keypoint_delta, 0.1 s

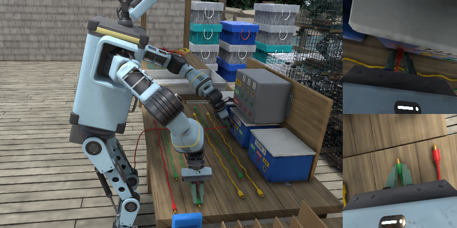R 123 720 883, 7 86 -50, -99 -1 -17, 14. L 352 687 1503, 48 87 7, 14 0 -99, 22. Base. Camera 738, 1 38 92, 100 -3 0

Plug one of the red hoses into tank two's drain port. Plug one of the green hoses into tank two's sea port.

R494471502490502501519502505 L495493500501500493499500508 B500500500
